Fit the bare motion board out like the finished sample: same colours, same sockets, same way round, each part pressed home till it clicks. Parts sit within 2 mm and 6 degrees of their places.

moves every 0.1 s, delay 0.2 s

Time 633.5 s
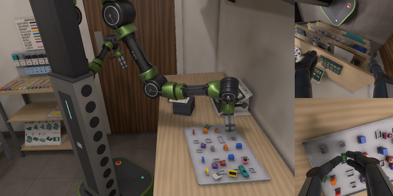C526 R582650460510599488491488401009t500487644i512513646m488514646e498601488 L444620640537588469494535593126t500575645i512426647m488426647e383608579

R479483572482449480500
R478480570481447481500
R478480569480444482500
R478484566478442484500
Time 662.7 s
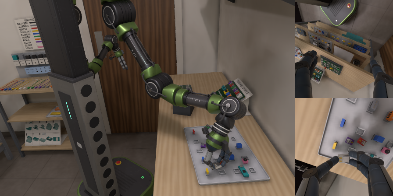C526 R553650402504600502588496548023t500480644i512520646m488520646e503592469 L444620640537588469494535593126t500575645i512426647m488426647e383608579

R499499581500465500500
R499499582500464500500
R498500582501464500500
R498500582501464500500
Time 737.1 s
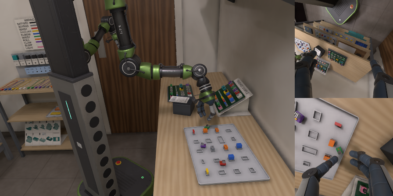C526 R563648479498600505457495590027t500477646i512522646m488522647e473575504 L444588640537588469494535593126t500575645i512426647m488426647e383576579

R521500425499523500500
R518499437499519500500
R514500450499515500500
R509502468499510500500
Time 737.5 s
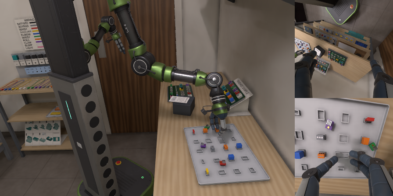C526 R571650452499600506485494599027t500477646i512522646m488522647e490572495 L444588640537588469494535593126t500575645i512426647m488426647e383576579

R504504482
R501504493
hold
hold
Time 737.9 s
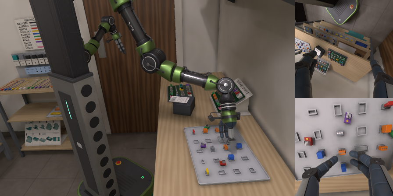C526 R575651438500600505499495600027t500477646i512522646m488522647e500567488 L445588640537588469494535593126t500575645i512426647m488426647e383576579

hold
hold
hold
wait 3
R498499500
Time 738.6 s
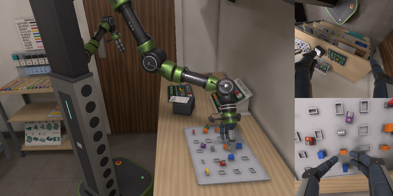C526 R575652438500600505499495600027t500477646i512522646m488522647e501567488 L444588640537588469494535593126t500575645i512426647m488426647e383576579

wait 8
R498507501501501500500
R497514501
R498519501
R498518500
R499514500
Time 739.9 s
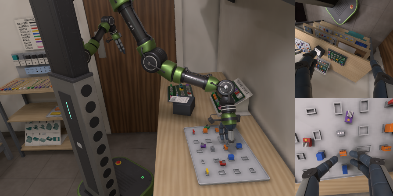C526 R574654438500600506500494600027t500477646i512522646m488522647e502567487 L444588640537588469494535593126t500575645i512426647m488426647e383576579

R499508500
R499503500
hold
hold
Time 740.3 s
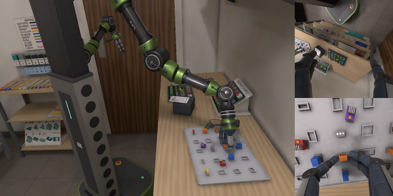C526 R574660438500600506500494600027t500477646i512522646m488522647e504565486 L444588640537588469494535593126t500575645i512426647m488426647e383576579

Rt500505500i500496500m500496500
Rm500495500
Rt500505500i500496500
Rt500505500i500496500m500495500
Rt500501500i500496500m500495500
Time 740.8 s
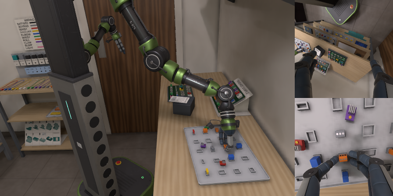C526 R574660438500600506500494600022t500480646i512519646m488520647e504565486 L444588640537588469494535593126t500575645i512426647m488426647e383576579

Rt500502499i500499500m500499500
Rt500506498i500498499m500497499
Rt500510496i500495498m500495498
Rt500511496i500494498m500493497
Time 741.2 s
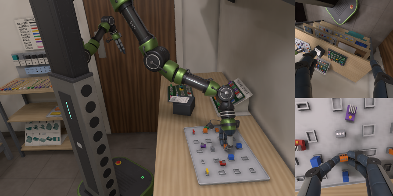C526 R574660438500600506500494600017t500482646i512516646m488516647e504565486 L444588640537588469494535593126t500575645i512426647m488426647e383576579

Rt500511496i500492498m500491497
hold
hold
R499497500i500493497
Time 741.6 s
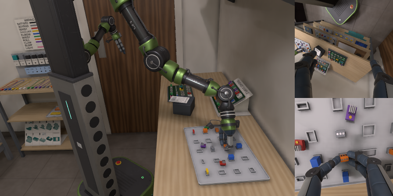C526 R574660438500600506500494600014t500485645i512516646m488516646e504565486 L444588640537588469494535593126t500575645i512426647m488426647e383576579

R499483500
R498470501
R497468506
R494477515
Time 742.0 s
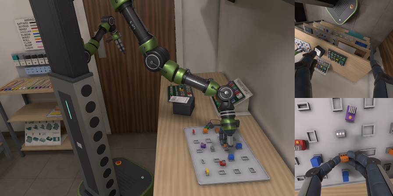C526 R574659438500600506500494600013t500485645i512515646m488515646e504566486 L444588640537588469494535593126t500575645i512426647m488426647e383576579

R490488529
R486495544500501500500
R482498559
R478499569
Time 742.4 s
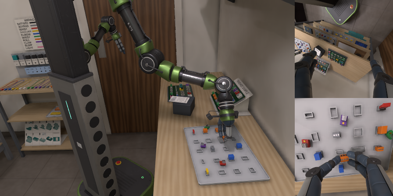C526 R573650443500600505500495600013t500485645i512515646m488515646e497569491 L444588640537588469494535593126t500575645i512426647m488426647e383576579

R475499575501501500500
R475498577
R475491578501501500500
R476483578501501500500
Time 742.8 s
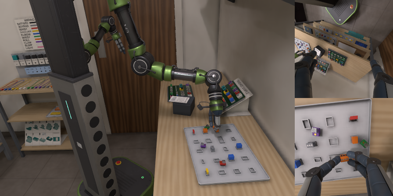C526 R567650465500600505501495600013t500485645i512515646m488515646e485573500 L444588640537588469494535593126t500575645i512426647m488426647e383576579

R476473578
R476466578502501500500
R475467578502501500500
R475472578502500499500
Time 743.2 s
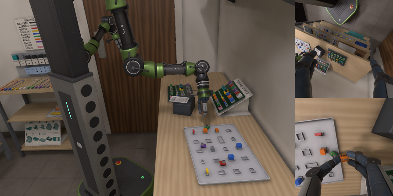C526 R559645493501600505502495600013t500485645i512515646m488515646e474575505 L444588640537588469494535593126t500575645i512426647m488426647e383576579

R476482578503499497500
R476490578505497496500
R475496578507496495500
R475499578508496494500
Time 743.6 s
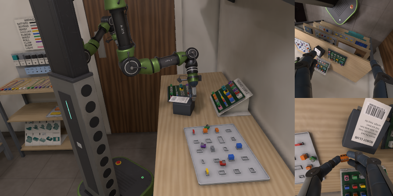C526 R551635520503600506502494600013t500485645i512515646m488516646e469576506 L444588640537588469494535593126t500575645i512426647m488426647e383576579

R475502578509497495500
R476506578510498496500
R477515579508500499500
R477525579505502503500
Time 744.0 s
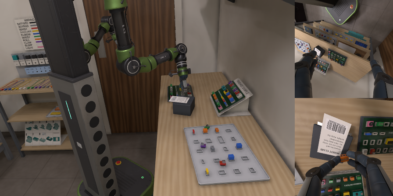C526 R543634548510599513498487599013t500485645i512515646m488516647e468576507 L444588640537588469494535593126t500575645i512426647m488426647e383576579

R477531580501504506500t500509497m500491496
R478531579497505507500
R479522574495505507500
R481512566494505506500
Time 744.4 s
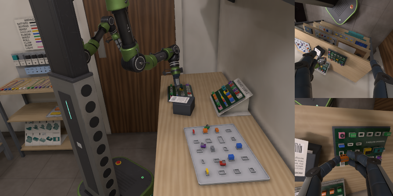C526 R536642575510598518499482598013t500485645i512515646m488516647e475574517 L444588640537588469494535593126t500575645i512426647m488426647e383576579

R485507550495504505500
R489507535495503504500
R494512519496502503500
R497514508497501502500
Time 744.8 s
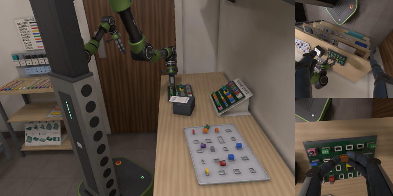C526 R530648599503599511506489599013t500485645i512515646m488515646e486567539 L444588640537588469494535593126t500575645i512426647m488426647e383576578

R499511502
hold
hold
hold
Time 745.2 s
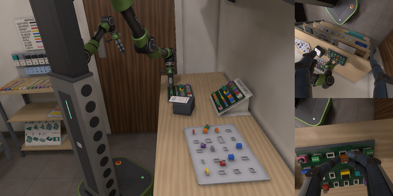C526 R528653604501600506508494599013t500485645i512515646m488515646e490561549 L444588640537588469494535593126t500575645i512426647m488426647e383576578

hold
hold
R500500498
R501500498
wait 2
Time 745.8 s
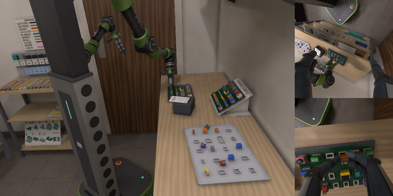C526 R528653604501600506508494599013t500485645i512515646m488515646e490561549 L444588640537588469494535593126t500575645i512426647m488426647e383576578

hold
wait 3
R499503497503500500500
R499506496505500500500
R498508496505500500500
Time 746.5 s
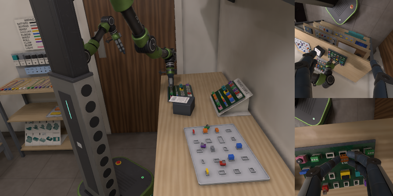C526 R528653604501600507508493599013t500485645i512515646m488515646e490561549 L444588640537588469494535593126t500575645i512426647m488426647e383576578

R499507498
R499508498
R500508499
R500509499
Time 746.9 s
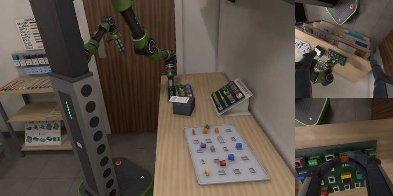C526 R528656603501599511508489599013t500485645i512515646m488515646e489563546 L444588640537588469494535593126t500575645i512426647m488426647e383576578

R499508499
R499508499
hold
R500503499t500510497m500493499
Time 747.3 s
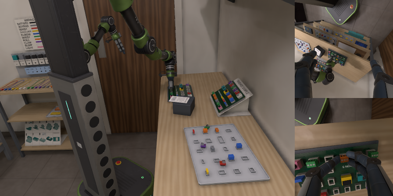C526 R528658603501599512508488599012t500485645i512514645m488515645e490562547 L444588640537588469494535593126t500575645i512426647m488426647e383575578

R500500499
hold
R499500499
hold
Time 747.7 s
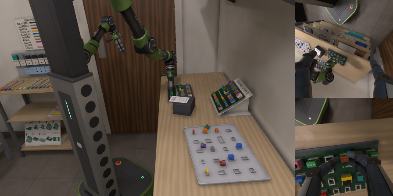C526 R528658603501599511508489599013t500485645i512514645m488516646e490562548 L444588640537588469494536593126t500575645i512426647m488426647e383576579

hold
Rm500491497
Rt500507497i500495499m500493498
Rt500502499i500498499m500498499
R500500499t500499500i500501500m500501500
R500499499t500498500i500502500m500502500
R500496499t500497500i500504500m500504500
R500488499t500497500
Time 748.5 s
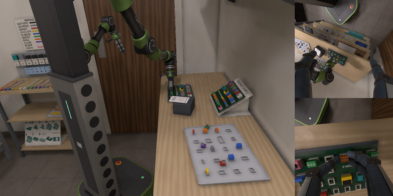C526 R528657603501599511508489599014t500484645i512515646m488516646e490562547 L444588640537588469494535593126t500575645i512426647m488426647e383576578

R500480498
R501477493501502500500i500501500
R504479487502503500500t500498500
R510486473503506499500
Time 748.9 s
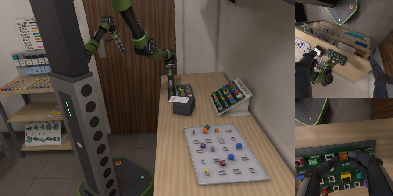C526 R528654603501599511508489599021t500481645i512519646m488520646e489563545 L444588640537588469494536593126t500575645i512426647m488426647e383576578

R516492460505509497500i500501501
R522491444508512495500t500499500
R525486434510514493500i500501501
R526476427511515491500
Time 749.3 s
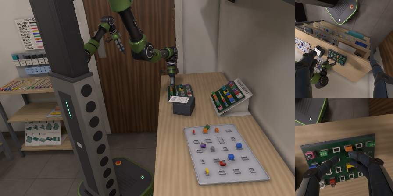C526 R531649596503599515514485598023t500479645i512519646m488520646e486568535 L444588640537588469494536593126t500575645i512426647m488426647e383576578

R525469425511516489500
R524469425508516490500
R523474426505517492500
R522484426502518494500
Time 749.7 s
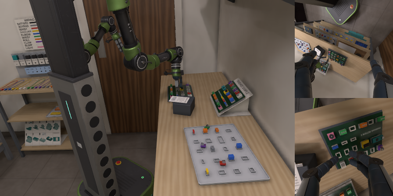C526 R540642572516595526529471591024t500479645i512520647m488520646e475575514 L444588640537588469494536593126t500575645i512426647m488426647e383576578

R521492426500519496500
R520497425498519498500
R519500424497520500500
R517504424497520502500
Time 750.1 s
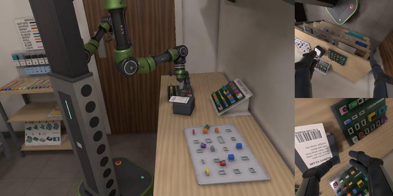C526 R548635546528592526544464582024t500479645i512520647m488520646e464576504 L444588640537588469494536593126t500575645i512426647m488426647e383576579

R516509424496521504500
R515518424496522507500
R514527423496523510500
R513534423497524511500
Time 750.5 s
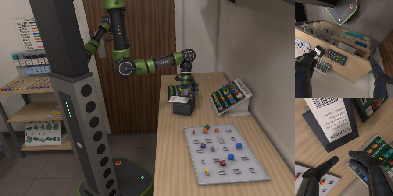C526 R554636520531594516563467570024t500479645i512520647m488520646e463576504 L444588640537588469494535593126t500575645i512426647m488426647e383576579

R512535422498524512500
R510526421499523511500
R508515421499523509500
R506506420499522507500
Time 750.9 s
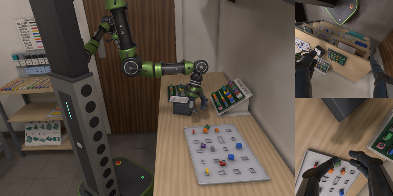C526 R558646493523597506584478550024t500479645i512520647m488520646e474575504 L444588640537588469494536593126t500575645i512426647m488426647e383576579

R504501420499522506500
R503499422500521506500
R501499426500520506500
R501499437501517505500
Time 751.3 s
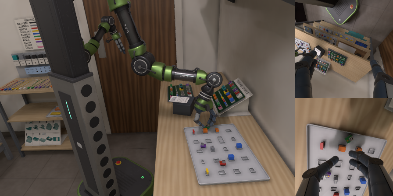C526 R560650465514599502596486526024t500479645i512520647m488520646e489572496 L444588640537588469494535593126t500575645i512426647m488426647e383576579

R499500450500513504500
R499502468500509503500
R498505483
R498504493
